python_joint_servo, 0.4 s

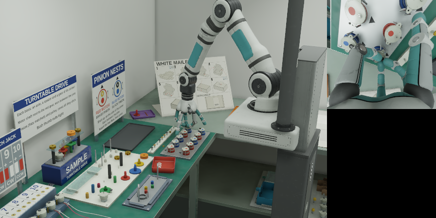R joints 16 32 123 1 26 4, 473 -120 37, 0 0 -100, 93 -36 0, 7, tips 0 -11 132, 96 -31 142, 8 9 132, -8 9 132, -98 -32 141. Torso joints 670. Camera -348 1736 885, 43 -83 -35, -89 -46 0
arm.servo_j([0.287, 0.555, 2.140, 0.011, 0.446, 0.069])
arm.gripper.move(0.007)
arm.move_thumb(0.000, -0.011, 0.132)
arm.move_index(0.096, -0.031, 0.142)
arm.move_middle(0.008, 0.009, 0.132)
arm.move_ring(-0.008, 0.009, 0.132)
arm.move_little(-0.098, -0.032, 0.141)
torso.move(0.670)

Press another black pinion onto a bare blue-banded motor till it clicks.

arm.servo_j([0.274, 0.525, 2.139, 0.009, 0.478, 0.042])
arm.gripper.move(0.015)
arm.move_thumb(0.000, -0.015, 0.133)
arm.move_index(0.108, -0.035, 0.134)
arm.move_middle(0.009, 0.012, 0.132)
arm.move_ring(-0.010, 0.012, 0.132)
arm.move_little(-0.110, -0.036, 0.132)
